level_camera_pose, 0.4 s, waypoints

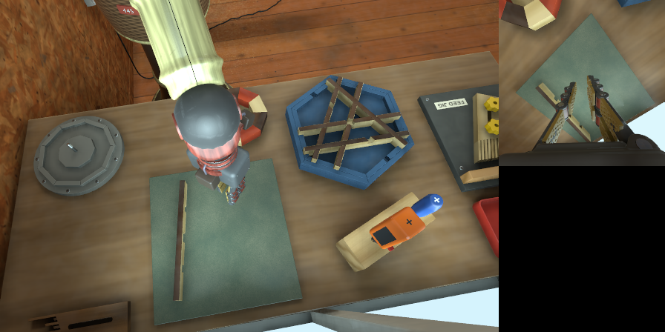R -59 599 215, 0 100 1, 87 0 -50, 22. Camera 702, -2 91 41, 100 2 0
R485650304500600501587500450022

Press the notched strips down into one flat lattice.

R460656291500600499600500499022
